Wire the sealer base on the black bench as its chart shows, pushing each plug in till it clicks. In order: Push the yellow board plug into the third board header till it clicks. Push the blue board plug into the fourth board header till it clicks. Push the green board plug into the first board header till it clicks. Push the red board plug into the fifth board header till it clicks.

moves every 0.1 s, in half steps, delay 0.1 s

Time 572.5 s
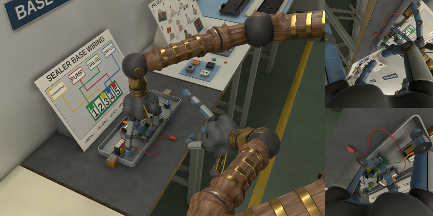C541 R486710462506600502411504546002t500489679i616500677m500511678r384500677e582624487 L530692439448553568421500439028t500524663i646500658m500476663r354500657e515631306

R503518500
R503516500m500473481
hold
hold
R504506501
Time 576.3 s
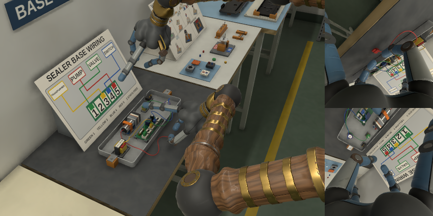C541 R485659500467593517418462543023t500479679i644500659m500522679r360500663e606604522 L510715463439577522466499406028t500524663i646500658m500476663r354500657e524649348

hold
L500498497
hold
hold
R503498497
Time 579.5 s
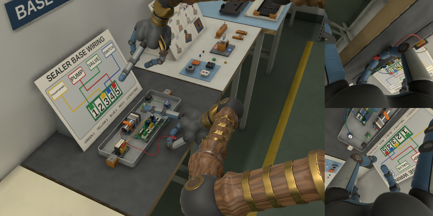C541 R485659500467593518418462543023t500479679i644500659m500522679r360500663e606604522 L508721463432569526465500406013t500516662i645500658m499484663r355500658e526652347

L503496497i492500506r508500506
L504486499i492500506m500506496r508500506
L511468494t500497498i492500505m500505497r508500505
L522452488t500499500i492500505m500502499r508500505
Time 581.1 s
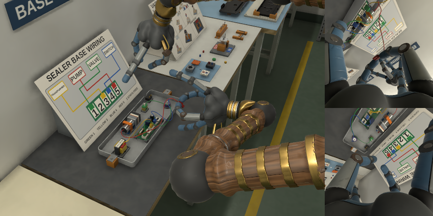C541 R489659497471595515416468544023t500479679i644500659m500522679r360500663e607603523 L515679465410510542458500409011t500516662i616500677m499485662r384500677e521642355

R584502442484500471500e499502499 L506496503525502549500e544568498
R584506442484500471500e499506499 L504498504525504549500e547564498
R576514442488500475500e497516494 L503498506526504551500e550560504
R561526440491500480500e496526493 L504498507526504551500e551556511
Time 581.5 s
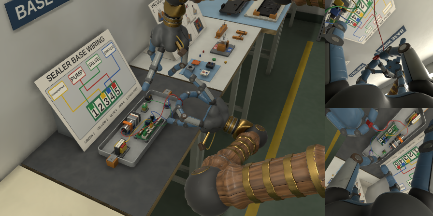C541 R508660485491599505412489546023t500479679i644500659m500522679r360500663e609604524 L516677466414470541457501410011t500516662i616500677m499485662r384500677e530655354

R542538443494500489500e496530490 L503498506523504551500e553552518
R525542449499500496500e496530490 L503498506522502546500e554544525
R512538459501500501500e494526489 L503498503516502535500e546534522
R504528467503500506500e494520492 L503498500510502524500e534526514
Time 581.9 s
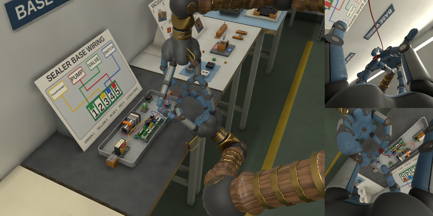C541 R517668473498600501412498547023t500479679i644500659m500522679r360500663e609610523 L517675468432435534455501411011t500516662i616500677m499485662r384500677e541666358

R500518477503500506500 L501498499504502513500e523518502
R498510484 L501498499501502504500
R500504492500500503500
R501502496
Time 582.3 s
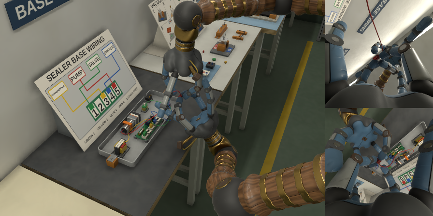C541 R517673469495600503412495546023t500479679i644500659m500522679r360500663e608613522 L517675468441426531453500412011t500516662i616500677m499485662r384500677e546670359

hold
L500498497
hold
hold
hold
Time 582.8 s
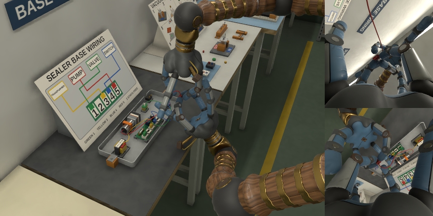C541 R517673468495600503412494547023t500479679i644500659m500522679r360500663e609613522 L517675468441426531453500412011t500516662i616500677m499485662r383500676e546670359

hold
hold
R500498494
Li499500500m499507495r501500501
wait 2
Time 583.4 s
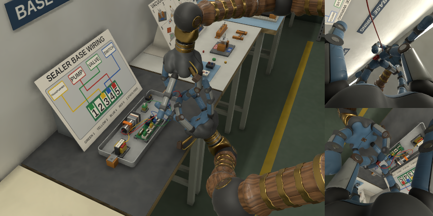C541 R517673468495600503412494546023t500479679i644500659m500522679r360500663e608613522 L517675468441426531453500412011t500516662i615500677m499485662r383500676e546670359

R503500497t500505500i502500498m500495500
R504502496500498500500
R504502496500496500500t500505500m500495500
R503502497t500505500m500494500
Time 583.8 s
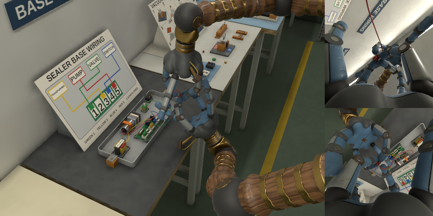C541 R517674468495600502411494546015t500483679i644500660m500518679r360500663e608613522 L517675468441426531453500412011t500516662i615500677m498485662r383500677e546670359

Rt500505500m500494500
Rt500506500m500494500
Rt500506499m500494499
Rt500507499m500499499
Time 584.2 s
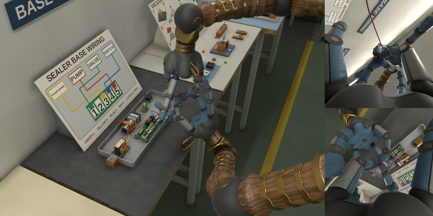C541 R518674468495600502411494545007t500487680i644500660m500513680r360500663e609614522 L517675468441426531453500412011t500516662i615500677m499485662r384500677e546670359

Rt500506496i502500498m500492495
Rt500513492i499500501m500481488r497500498
Rt500519486i495500504m500470480r501500501
Rt500521486i492500506m500469479r505500504
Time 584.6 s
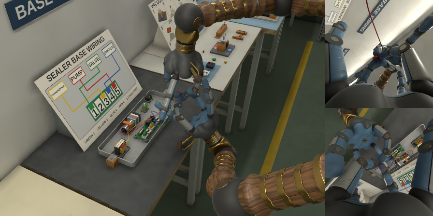C541 R518674468495600502411494545004t500489680i642500661m500512679r359500662e609614522 L517675468441426531453500412011t500516662i615500677m499485662r384500677e546670359

Ri504500496r496500496
Ri504500496m500471480r496500496
Ri504500496r496500496
Ri504500496r496500496
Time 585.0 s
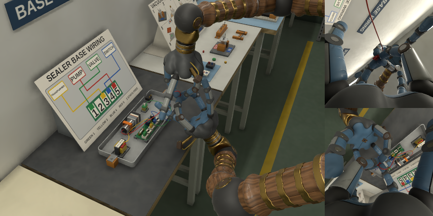C541 R518674468495600502411494545003t500489679i642500661m500511679r358500661e609614522 L517675468441426531453500412011t500516662i615500677m499485662r384500677e546670359

Ri503500497r496500496
Ri501500498r497500497
hold
hold
hold
